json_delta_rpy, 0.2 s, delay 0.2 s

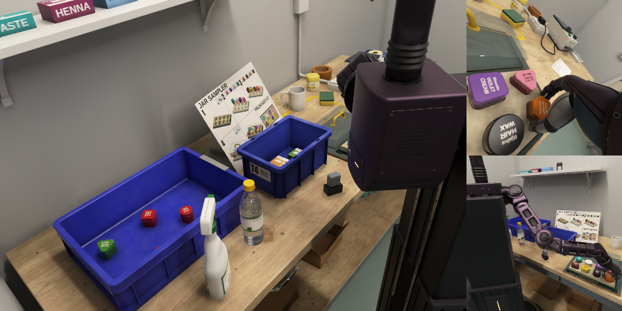R -223 -639 56, 2 -1 -100, -24 -97 0, 51, tips 12 6 105, 20 70 106, 5 69 106, -8 35 50, -18 34 45. Base. Camera 327 648 846, 6 -82 -57, -100 -1 -9

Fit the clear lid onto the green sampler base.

{"arm": {"position": {"x": 9.7, "y": -2.6, "z": 24.4}, "rotation": {"roll": -0.6, "pitch": 0.3, "yaw": 3.8}, "grip": 0.60, "ring": {"ring_x": 0.0, "ring_y": -0.6, "ring_z": 1.0}}}
